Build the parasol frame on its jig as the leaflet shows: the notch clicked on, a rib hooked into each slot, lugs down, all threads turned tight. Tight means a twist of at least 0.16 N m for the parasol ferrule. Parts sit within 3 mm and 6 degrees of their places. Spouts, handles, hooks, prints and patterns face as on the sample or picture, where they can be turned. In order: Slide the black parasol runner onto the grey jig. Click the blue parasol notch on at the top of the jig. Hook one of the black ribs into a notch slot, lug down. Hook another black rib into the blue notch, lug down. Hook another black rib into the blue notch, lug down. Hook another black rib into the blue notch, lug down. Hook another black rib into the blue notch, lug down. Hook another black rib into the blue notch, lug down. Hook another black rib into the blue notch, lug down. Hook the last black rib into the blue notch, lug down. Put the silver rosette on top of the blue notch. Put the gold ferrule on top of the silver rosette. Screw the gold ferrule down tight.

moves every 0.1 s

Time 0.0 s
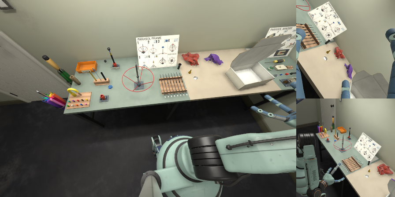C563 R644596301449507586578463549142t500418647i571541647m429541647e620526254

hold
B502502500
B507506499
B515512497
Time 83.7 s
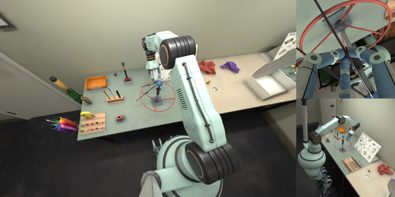C563 R519648364519580443564446445007t500489646i513507647m491503645e532560327

Rt500493500i504503499m493505500
Rt500495501i502502500m494504501
Rm496503501
hold
hold
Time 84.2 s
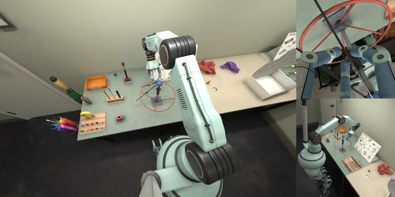C563 R519648364519580443564446445018t500483646i515509647m485508646e532560327

R498494505
R497487510
R496479512
R495472514
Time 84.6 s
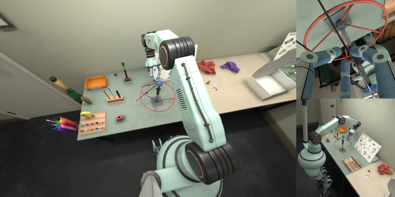C563 R517643368519580443564446445018t500483647i515509647m485508646e531561327

R495468514
R496471512
R498482508
hold
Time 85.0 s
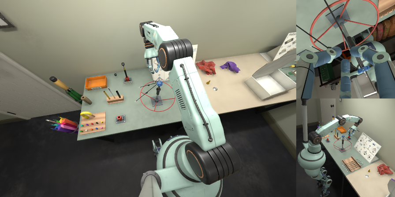C563 R516631373519580443564446445018t500483647i515509647m485508646e531564328

R500500500
hold
hold
B498497500
R500500500 B496491500
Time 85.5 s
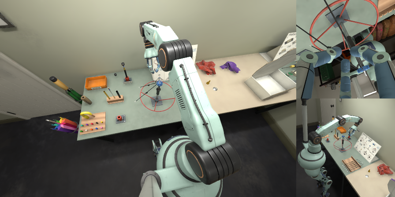C563 R516631373519580443564446445018t500483647i515509647m485508646e531564328

B493485500
B490480500
B487475500
B485471500
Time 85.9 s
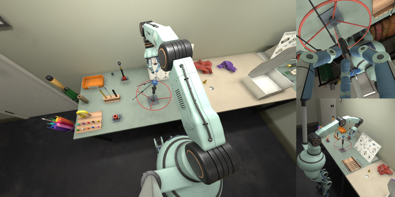C563 R516631373519580443564446445018t500483647i515509647m485508646e531564328

B483468501
B482466501
B482465500
B482466500
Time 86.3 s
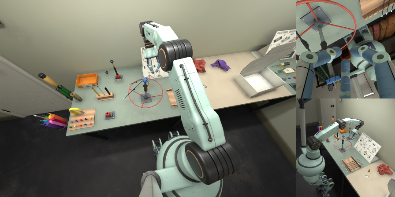C563 R516631373519580443564446445018t500483647i515509647m485508646e531564328

B483467500
B484469500
B486472500
B488476500
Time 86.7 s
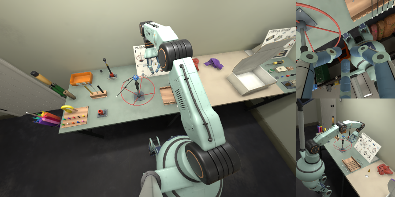C563 R515631373519580443564446445018t500483647i515509647m485508646e530564328

B490481500
B493486500
B496492500
hold
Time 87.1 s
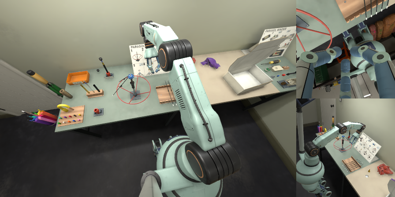C562 R515631373519580443564446445018t500483647i515509647m485508646e530564328

hold
R502504501499493506500
R507508503499485512500
R511510504499479517500
